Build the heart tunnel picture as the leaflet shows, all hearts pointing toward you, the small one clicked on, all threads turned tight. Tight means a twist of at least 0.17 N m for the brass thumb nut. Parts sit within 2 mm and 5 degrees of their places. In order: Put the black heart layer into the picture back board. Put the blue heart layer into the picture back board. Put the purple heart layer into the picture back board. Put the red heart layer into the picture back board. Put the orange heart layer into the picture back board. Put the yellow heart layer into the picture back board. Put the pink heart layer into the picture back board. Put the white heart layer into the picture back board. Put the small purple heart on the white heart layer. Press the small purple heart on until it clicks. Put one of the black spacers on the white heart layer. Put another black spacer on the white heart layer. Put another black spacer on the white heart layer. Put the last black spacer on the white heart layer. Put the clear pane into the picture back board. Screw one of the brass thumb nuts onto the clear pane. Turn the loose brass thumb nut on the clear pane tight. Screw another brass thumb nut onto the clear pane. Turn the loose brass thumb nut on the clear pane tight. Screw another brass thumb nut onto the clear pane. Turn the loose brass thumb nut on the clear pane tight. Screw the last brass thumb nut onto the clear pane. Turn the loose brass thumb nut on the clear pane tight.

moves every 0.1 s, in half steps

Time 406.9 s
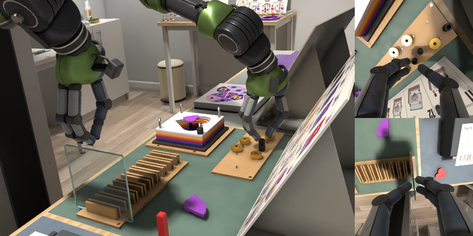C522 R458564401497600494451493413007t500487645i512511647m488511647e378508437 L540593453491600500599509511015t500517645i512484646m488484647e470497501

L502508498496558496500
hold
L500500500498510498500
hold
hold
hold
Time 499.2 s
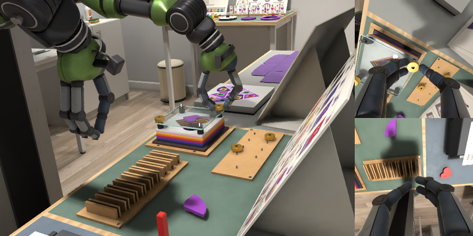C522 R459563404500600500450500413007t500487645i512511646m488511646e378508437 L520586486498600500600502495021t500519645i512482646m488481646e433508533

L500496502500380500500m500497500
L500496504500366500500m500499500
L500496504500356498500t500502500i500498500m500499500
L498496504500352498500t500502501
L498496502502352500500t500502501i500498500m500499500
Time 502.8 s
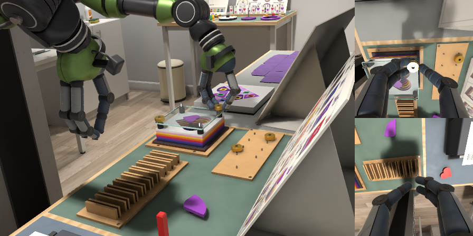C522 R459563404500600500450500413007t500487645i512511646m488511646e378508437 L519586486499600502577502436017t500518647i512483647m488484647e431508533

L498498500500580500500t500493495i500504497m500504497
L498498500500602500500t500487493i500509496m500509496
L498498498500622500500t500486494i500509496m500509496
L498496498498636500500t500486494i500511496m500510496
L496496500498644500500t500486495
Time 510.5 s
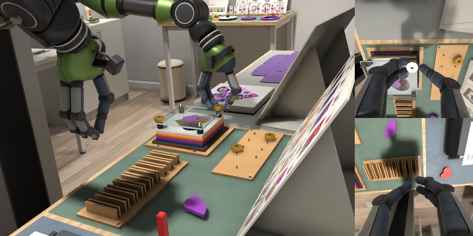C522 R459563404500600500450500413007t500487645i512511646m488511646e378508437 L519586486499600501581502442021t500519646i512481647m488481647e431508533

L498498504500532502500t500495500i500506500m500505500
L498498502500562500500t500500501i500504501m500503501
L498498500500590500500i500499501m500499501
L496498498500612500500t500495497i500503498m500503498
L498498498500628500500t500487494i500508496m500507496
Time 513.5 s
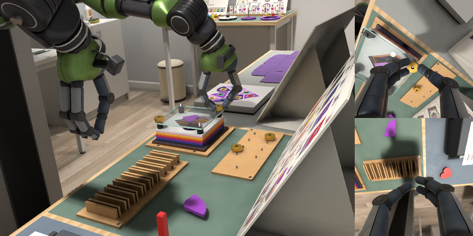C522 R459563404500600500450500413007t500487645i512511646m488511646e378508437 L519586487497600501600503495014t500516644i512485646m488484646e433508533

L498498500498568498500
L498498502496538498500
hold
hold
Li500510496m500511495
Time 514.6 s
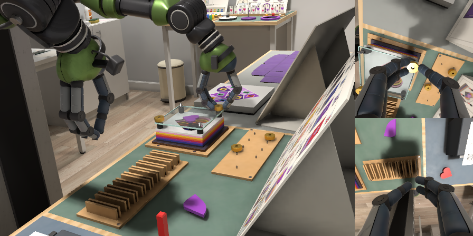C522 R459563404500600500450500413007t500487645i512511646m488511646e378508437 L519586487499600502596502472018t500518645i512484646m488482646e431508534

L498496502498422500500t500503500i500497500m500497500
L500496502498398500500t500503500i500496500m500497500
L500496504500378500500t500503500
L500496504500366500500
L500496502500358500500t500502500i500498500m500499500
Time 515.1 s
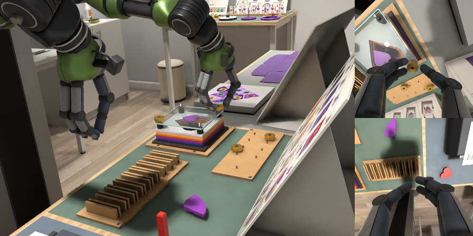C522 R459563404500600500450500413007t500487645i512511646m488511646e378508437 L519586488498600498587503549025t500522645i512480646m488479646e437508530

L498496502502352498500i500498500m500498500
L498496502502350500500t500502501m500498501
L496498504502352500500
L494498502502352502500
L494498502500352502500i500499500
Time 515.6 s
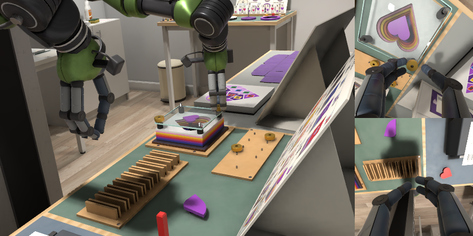C522 R459563404500600500450500413007t500487645i512511646m488511646e378508437 L519586488501600498499502600029t500524646i512478646m488477647e450506521

L492496501494352500500
L490496501486352493500
L490498501483352491500
L492498499486352493500
L496498498492352505500
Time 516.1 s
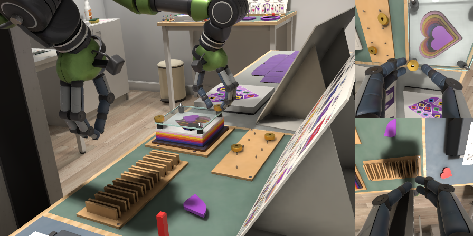C522 R459563404500600500450500413007t500487645i512511646m488511646e378508437 L518585487511599495412512546030t500524646i512477646m488477647e454506521

L500498496501352518500
L502500496501352522500
L502500496499352516500
L498500498497352508500
L498498500498352502500
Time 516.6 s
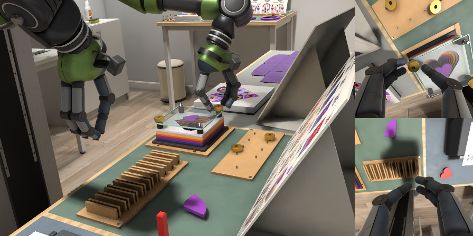C522 R459563404500600500450500413007t500487645i512511646m488511646e378508437 L519586486502600502417503444030t500524646i512477646m488477647e455506524

L496498500498352500500
L498498500500352500500
L500500500500352498500
L502500500500352498500
L502502500498358496500
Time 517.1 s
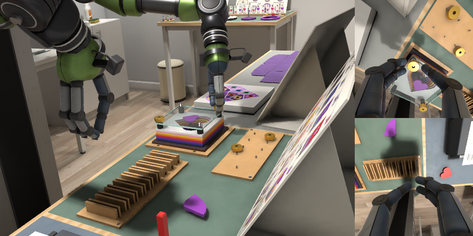C522 R459563404500600500450500413007t500487645i512511646m488511646e378508437 L519586486498600504510504401030t500524646i512477646m488477647e441508529

L502500502498364496500
L502500504498376494500
L500500504500396494500
L500500502500420496500
L500500500500450496500
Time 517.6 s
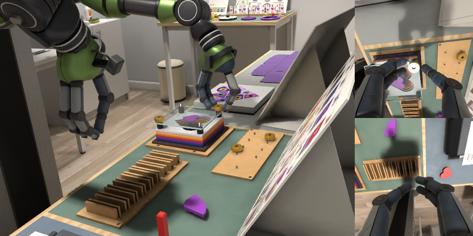C522 R459563404500600500450500413007t500487645i512511646m488511646e378508437 L519586487498600502578503437030t500524646i512477646m488477647e432508533

hold
hold
hold
hold
L498498500t500498500i500501501m500502500
L498498500498506500500t500489500i500509501m500511500
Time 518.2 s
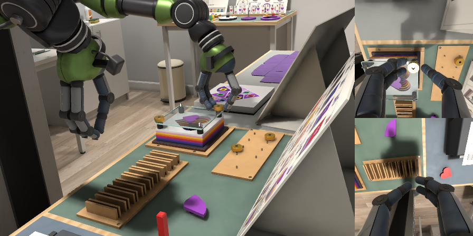C522 R459563404500600500450500413007t500487645i512511646m488511646e378508437 L519586487499600502581502442028t500523646i512477647m488478647e431508533

L498498500498524500500t500488500i500512500m500512500
L498498500500550500500t500497499i500503499m500503499
L498498500500580500500t500493496i500503498m500504497
L496498498500604500500t500487493i500506496m500508495
L496498498500622500500t500484493i500509496m500510496
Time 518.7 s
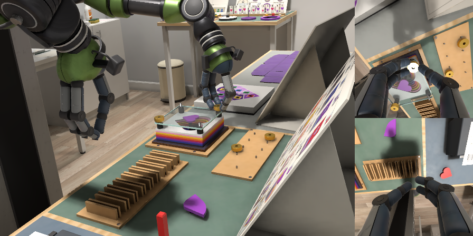C522 R459563404500600500450500413007t500487645i512511646m488511646e378508437 L519586486499600503546503411015t500517645i512485645m488485646e433508532

L496496498500634500500t500486494
L496496500498644502500t500486494i500509497m500510497
L496496502498648502500
L496496502498648502500
L496496502500648502500
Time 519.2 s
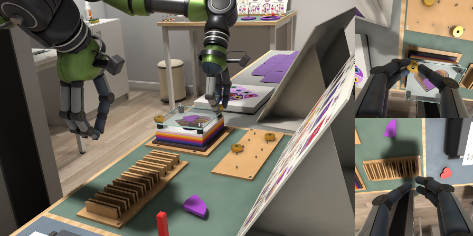C522 R459563404500600500450500413007t500487645i512511646m488511646e378508437 L519586486502600502447503416014t500516644i512485645m488485646e446507527

L496496504500648502500
L496496504500648502500
L496496506500648494500
L494494506501648484500
L493494508499648480500
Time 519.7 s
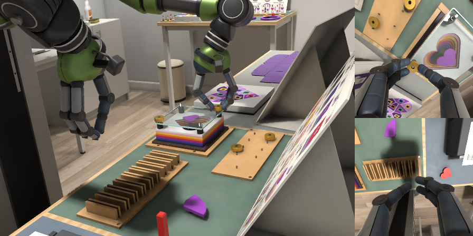C522 R459563404500600500450500413007t500487645i512511646m488511646e378508437 L518586487508600498401508507014t500516644i512485646m488485646e456505522

L495494508503646486500
L500494506508646499500
L504496504515648511500t500487496i500511496m500511496
L506496502517648513500
L506498502513648509500
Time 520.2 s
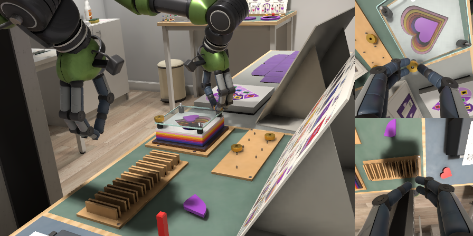C522 R459563404500600500450500413007t500487645i512511646m488511646e378508437 L519586487502600496459504591014t500516645i512484646m488484646e455505519

L502498502508648503500
L500496502504648500500
L500496502502648498500
L500496502500648498500
L500498500500648498500
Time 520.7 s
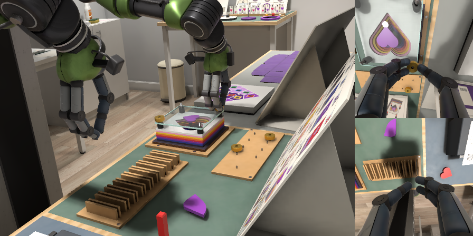C522 R459563404500600500450500413007t500487645i512511646m488511646e378508437 L519586487498600498560503580014t500516645i512484646m488484646e445507524

L500498500500648498500
L498498500500642498500
L498498500498634498500
L496496500498624498500
L498498500498606498500
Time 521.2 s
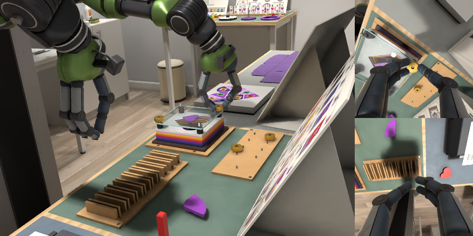C522 R459563404500600500450500413007t500487645i512511646m488511646e378508437 L519586487497600501600503493014t500516645i512485646m488484646e434508532

L498498500498582498500
L498498500496550498500
hold
hold
hold
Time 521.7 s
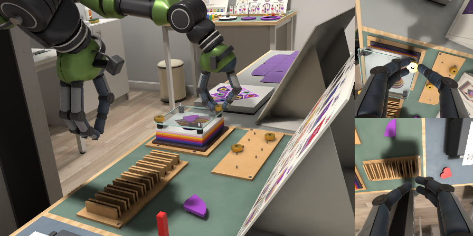C522 R459563404500600500450500413007t500487645i512511646m488511646e378508437 L519586487498600501593502464014t500516645i512485646m488484646e431508534

hold
L498498502500496500500t500490496i500508497m500509497
L498498502500490500500t500496499i500504499m500504499
L498496502500474500500t500501500i500499500m500499500
L498496502500452500500t500501500i500498500m500498500
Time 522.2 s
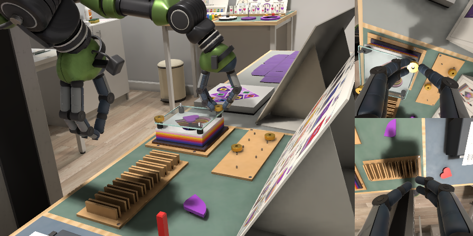C522 R459563404500600500450500413007t500487645i512511646m488511646e378508437 L519586487498600501596502473017t500518646i512484646m488483647e431508534

L498496502500424500500t500502500i500497500m500497500
L500498502500400500500t500503500i500496500m500497500
L500496504500380500500t500505499i500494500m500496500
L500496504500366500500t500505499i500496500m500496500
L500494502500356498500t500503500
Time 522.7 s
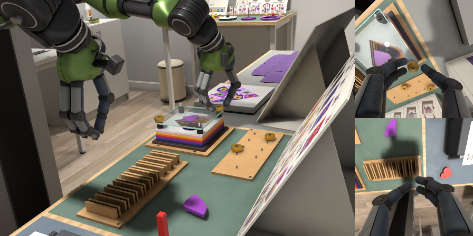C522 R459563404500600500450500413007t500487645i512511646m488511646e378508437 L519586488497600498588503548029t500524645i512478646m488478647e437508531

L498496502502352498500
L498496502502352500500
L496496502502352502500i500499500
L496496502502352502500
L494496502500352502500
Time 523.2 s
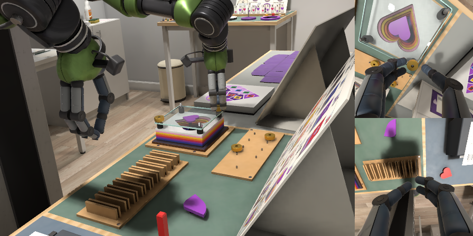C522 R459563404500600500450500413007t500487645i512511646m488511646e378508437 L519585488501600498499502600030t500524645i512477646m488477647e450506521

L492496501494352500500
L490498501484352493500
L492498499483352491500
L492500499486352495500
L496498498494352506500
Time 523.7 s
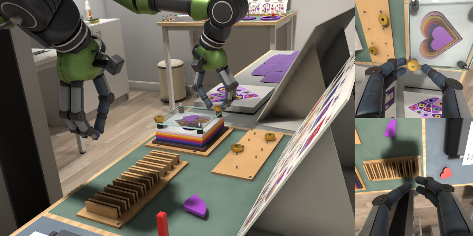C522 R459563404500600500450500413007t500487645i512511646m488511646e378508437 L518585487511599495412512546030t500524645i512477646m488477647e454506521

L498500498501352518500
L502500496501352522500
L502500496499352516500
L500500498497352508500
L498498500498352502500
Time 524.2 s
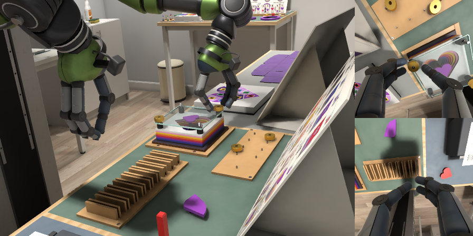C522 R459563404500600500450500413007t500487645i512511646m488511646e378508437 L519586486502600502417503444030t500524645i512477646m488477647e455506524

L496498500498352500500
L498498500498352500500
L500500500498352500500
L502500500500352498500
L502502500500358498500
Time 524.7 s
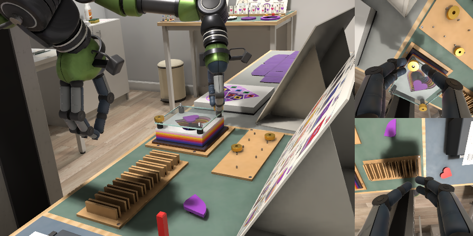C522 R459563404500600500450500413007t500487645i512511646m488511646e378508437 L519586486498600503510503401030t500524645i512477646m488477647e440508529

L502502502500366496500
L502500502498376496500
L500500502500394494500
L500498502500418494500
L500498500500450496500
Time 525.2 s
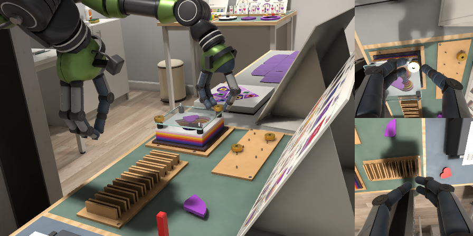C522 R459563404500600500450500413007t500487645i512511646m488511646e378508437 L519586487498600502578503437030t500524645i512477646m488477647e432508533

hold
hold
hold
hold
L498500502t500498500i500501500m500502500
L498500502500504500500t500490500i500509500m500511500
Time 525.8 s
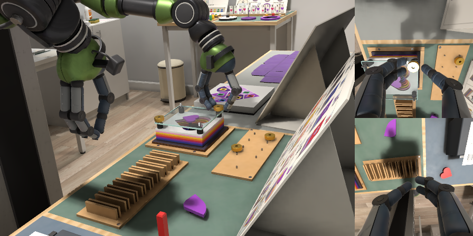C522 R459563404500600500450500413007t500487645i512511646m488511646e378508437 L519586487498600501581502442030t500524645i512477646m488477647e431508533

L498500502500522500500t500488500i500511500m500512500
L498500500500546500500t500497499i500501500m500501499
L498498500500578500500t500496498i500500499m500502498
L498498498500602500500t500490495i500504497m500507496
L498496498498618500500t500485493i500509496m500511496
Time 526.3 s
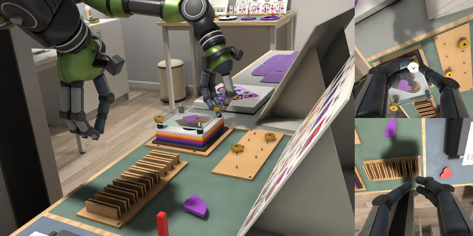C522 R459563404500600500450500413007t500487645i512511646m488511646e378508437 L519586487499600503547503412016t500517645i512484645m488485646e433508532

L496496498498628500500
L496496500498634500500t500486495i500508498m500511497
L496496500498636500500m500511496
L496498502498636502500
L496498502500636502500
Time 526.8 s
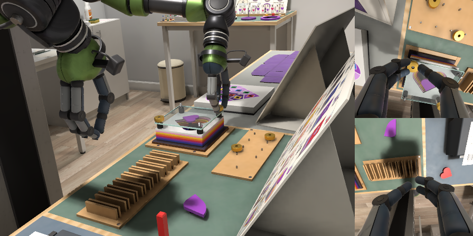C522 R459563404500600500450500413007t500487645i512511646m488511646e378508437 L519586486502600502454503411014t500516645i512485645m488485646e445507528

L496496504500636502500
L496496504500636502500
L496496504500636498500
L496496506501634492500
L496496506501634486500
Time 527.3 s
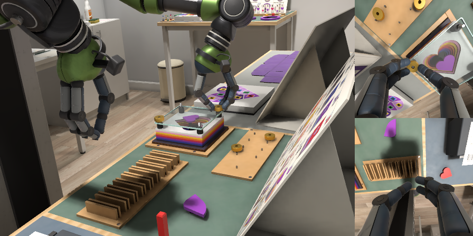C522 R459563404500600500450500413007t500487645i512511646m488511646e378508437 L518586487506600499401505489014t500516645i512484646m488485646e456505523

L496496506501634482500i500509496
L498496504501618484500
L500496502503596490500
L500498502504560496500
L500498502502532498500
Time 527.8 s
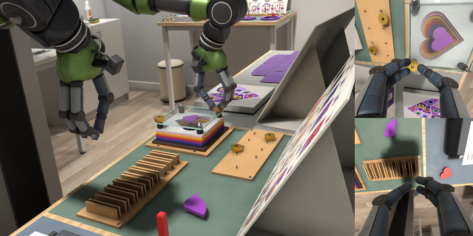C522 R459563404500600500450500413007t500487645i512511646m488511646e378508437 L518586487511599493418513556013t500516644i512485644m488486645e453506521

hold
L500500500500504500500
hold
hold
L500502500502512500500t500485493i500511497m500511496
L500502500504528502500t500477488i500517493m500518492
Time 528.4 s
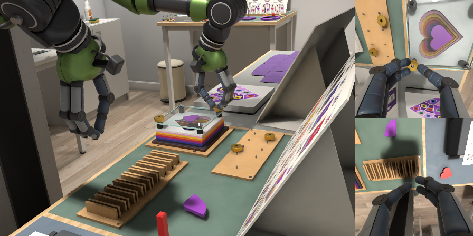C522 R459563404500600500450500413007t500487645i512511646m488511646e378508437 L518586487511599493421513559013t500516644i512485644m488486645e453506521

L502502500508550507500t500476487i500518493
L502502498511566511500t500477488i500520491m500519491
L500506498511576513500i500519492
L500506500511578511500
L498506500508568507500
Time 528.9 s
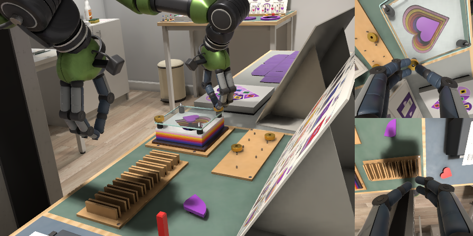C522 R459563404500600500450500413007t500487645i512511646m488511646e378508437 L519585487503600497453504588007t500511642i512486645m488489645e456505518

L496506502504554504500
L496506502502534502500
hold
hold
hold
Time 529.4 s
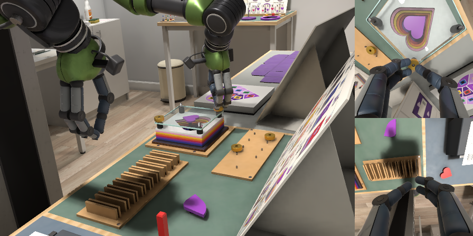C522 R459563404500600500450500413007t500487645i512511646m488511646e378508437 L519585487501600498475502597007t500511642i512486645m488489645e455505518

hold
L494506502500498500500t500482491i500516494m500514494
L494506502500492500500t500494497i500506498m500504498
L494504502500480500500t500508502i500495501m500492501
L494502502500464500500t500513503i500491502m500488502
L492502501494438496500t500515504i500490502m500486502
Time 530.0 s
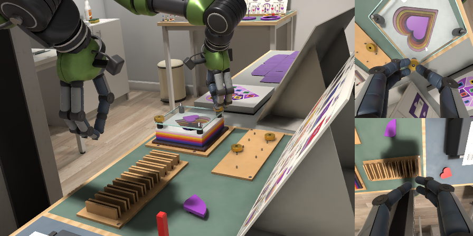C522 R459563404500600500450500413007t500487645i512511646m488511646e378508437 L519585487502600498466503594014t500514642i512483645m488484645e455505518

L492500503489412491500t500515504m500492502
L494498504485394487500t500505501i500498500m500497500
L494496504487388491500t500499500
L494500502490386499500m500501500
L498500500495390508500
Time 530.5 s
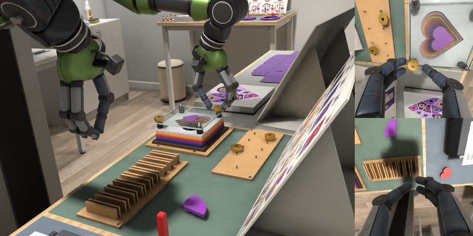C522 R459563404500600500450500413007t500487645i512511646m488511646e378508437 L518586487511599494413512548032t500525646i512477646m488476646e454506521

L500502498499404512500
L502502498501426514500
L500502500501454510500
hold
hold
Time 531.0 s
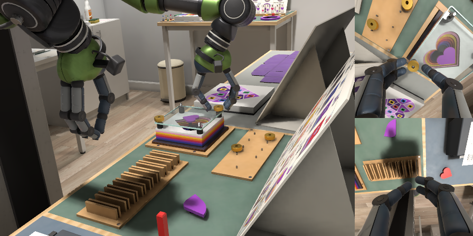C522 R459563404500600500450500413007t500487645i512511646m488511646e378508437 L518586487505600499400505500031t500525646i512477646m488477647e457505521

hold
L498498502500500500500
hold
L500500500t500491500i500507501m500509500
L500500498t500487500i500511501m500513500
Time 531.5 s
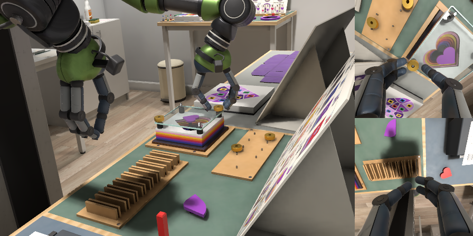C522 R459563404500600500450500413007t500487645i512511646m488511646e378508437 L518586487505600499400505499027t500523646i512478646m488479647e457505521

Li500512500
Lt500500499i500503499m500501499
L498500500498508498500t500488494i500508496m500509496
L498500500498522494500t500478489i500516493m500516493
L498500502497542490500t500471484i500522490m500523489
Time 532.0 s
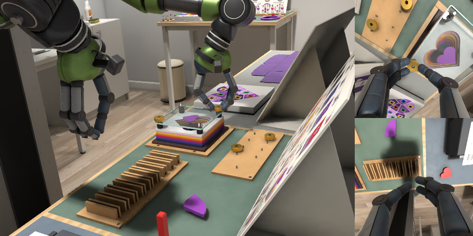C522 R459563404500600500450500413007t500487645i512511646m488511646e378508437 L518586487506600498400506504015t500516645i512484647m488485647e457505521

L498498502499562486500t500471485i500522490
L498496502499578488500i500523489
L498496502503586492500t500473486
L500496502504582496500
L500496502508568501500
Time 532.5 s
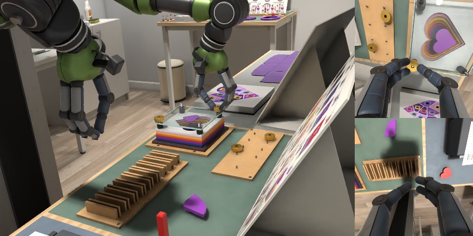C522 R459563404500600500450500413007t500487645i512511646m488511646e378508437 L518586487510599493416512553013t500515644i512484647m488486646e454506521

L498496500506548502500
L498496500
hold
hold
hold
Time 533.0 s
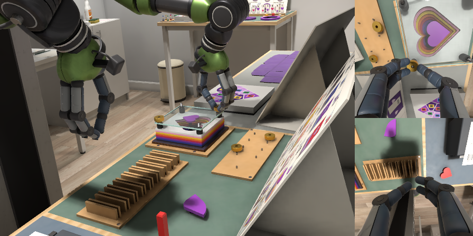C522 R459563404500600500450500413007t500487645i512511646m488511646e378508437 L519586487508600494429510569013t500515644i512484647m488486646e455506520

L498496502502514500500
L498498502506530504500
L500498500507550508500
L500498500509562511500
L500498500507562508500
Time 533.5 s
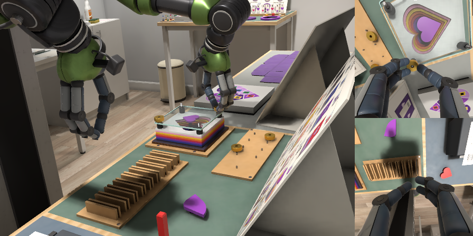C522 R459563404500600500450500413007t500487645i512511646m488511646e378508437 L519586487502600497450504586012t500515644i512482647m488488646e456505518

L498498500506552504500
L494498500504534502500i500527488m500517492
hold
L492498499500506500500
Lt500475487i500528487m500514493
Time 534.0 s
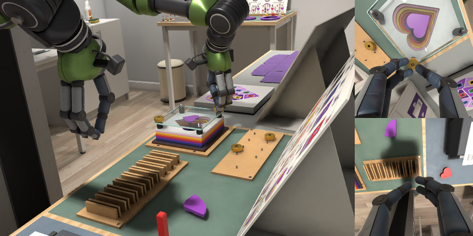C522 R459563404500600500450500413007t500487645i512511646m488511646e378508437 L520586487501600498467502594004t500509642i512482647m488494644e456505518

Lt500479490i500529486
Lt500479489i500525489m500510495
Lt500482491i500521491m500507496
L490506499500500500500t500494497i500511496m500493502
Lt500509502i500499500m500481506
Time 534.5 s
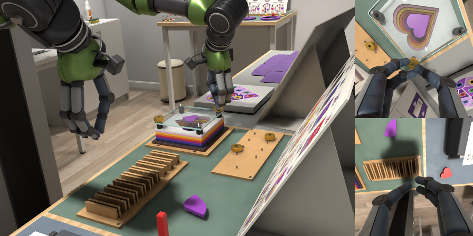C522 R459563404500600500450500413007t500487645i512511646m488511646e378508437 L520585487501600498467502594002t500510642i512482646m488498641e456505518

L490506499500500498500t500514503i500495500m500478506
L490504499498502498500t500516503i500495500m500478505
L490498499492504493500t500515503i500496500m500476506
L490488497489496491500t500504501i500497500m500474507
L490478495487476489500t500499500i500499500m500476506
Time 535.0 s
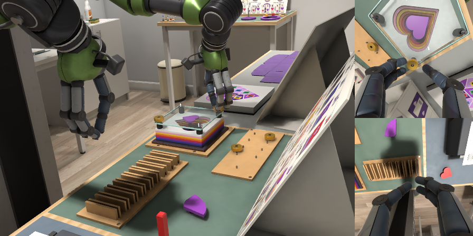C522 R459563404500600500450500413007t500487645i512511646m488511646e378508437 L519585487505600495467507594034t500526646i512476647m488473647e453506520

L499470492483444487500i500501500m500498501
L501472482475410484500m500506499
L506478468475384488500m500508499
L507486452478368501500
L512494443485364515500
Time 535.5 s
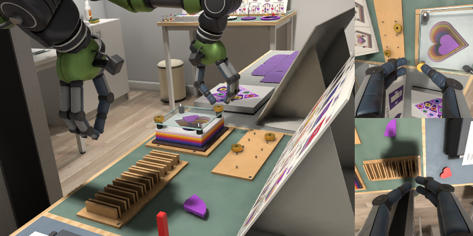C522 R459563404500600500450500413007t500487645i512511646m488511646e378508437 L520580481520597489415522547030t500524645i512477646m488477647e450506522

L512500437492364526500
L514504435496370530500
L514508437498374526500
L514514439499376522500
L512522443499376516500
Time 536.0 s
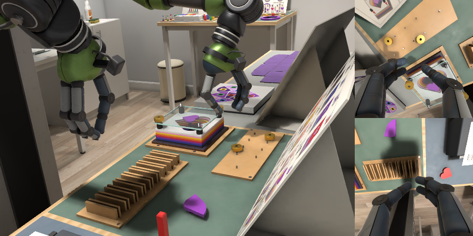C522 R459563404500600500450500413007t500487645i512511646m488511646e378508437 L523582468507600501410507457030t500524645i512477646m488477647e462503516

L510530445499376512500
L509536448500376506500
L509538452498376502500
L509538458498374500500
L504536468498372498500
